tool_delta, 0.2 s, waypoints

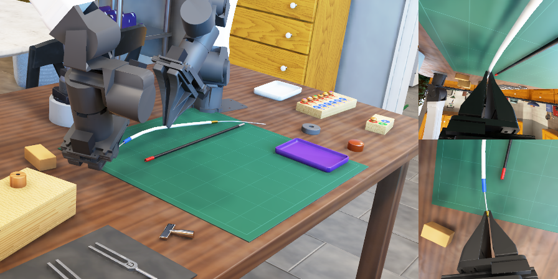R -117 408 929, 10 92 39, 96 1 -27, 4. L -36 408 1093, -37 73 -57, 84 1 -54, 5. Camera 445, 4 37 93, 99 -10 0

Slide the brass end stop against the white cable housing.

R522501504500498498496 L500500500500500500495
